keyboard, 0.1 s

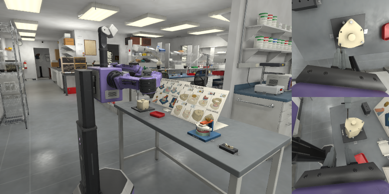R -2 274 1370, -38 71 59, 84 0 54, 30. L -74 302 1605, 0 100 0, 27 0 -96, 4. Base. Camera 471, 0 22 98, 100 -1 0

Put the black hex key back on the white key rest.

L> r4 q1 x4
